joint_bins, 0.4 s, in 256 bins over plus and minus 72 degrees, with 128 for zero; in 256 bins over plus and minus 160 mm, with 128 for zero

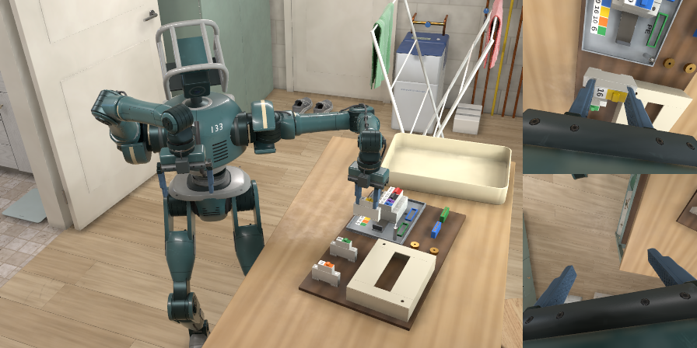R joints 136 1 -118 57 -39 97 -133, 485 -12 347, 0 0 -100, 0 100 0, 110. L joints 78 92 -63 103 94 -104 -23, 349 500 163, 1 0 -100, 57 82 0, 44. Torso joints 351. Base. Camera 1746 149 1173, -85 2 -53, 6 100 -5

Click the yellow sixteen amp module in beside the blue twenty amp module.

128 128 128 128 128 128 128 255 130 150 114 127 129 140 105 76 128 128 128 128
